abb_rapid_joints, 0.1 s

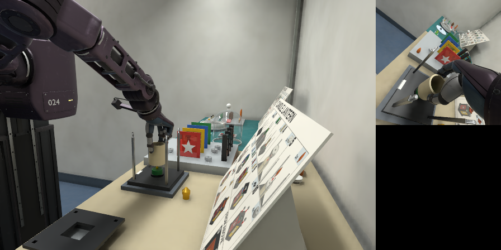R joints 111 24 -126 114 95 -21 4, 412 48 83, 0 0 -100, 16 99 0, 41, tips 13 11 105, 20 65 105, 6 65 105, -8 36 47, -18 35 43. Torso joints 629. Base. Camera 696 -569 287, -29 94 -20, 95 30 2
MoveAbsJ [110.7,23.8,-126.4,114.3,95.3,-20.7,3.6], vmax, fine, tool0;
g_MoveTo 41.0;
Set_thumb [12.6,11.4,104.6];
Set_index [20.0,64.9,105.5];
Set_middle [5.7,65.0,105.1];
Set_ring [-8.3,35.5,47.2];
Set_little [-18.4,35.1,42.5];
Set_torso [629.4];
Set_base [0.0,0.0,0.0];

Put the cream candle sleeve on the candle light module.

MoveAbsJ [109.9,23.3,-127.3,113.9,93.4,-19.8,4.8], vmax, fine, tool0;
g_MoveTo 26.5;
Set_thumb [13.6,27.4,102.6];
Set_index [19.1,56.7,104.4];
Set_middle [5.5,56.7,103.2];
Set_ring [-8.4,34.8,48.0];
Set_little [-18.2,35.1,42.4];
Set_base [0.2,0.0,0.0];
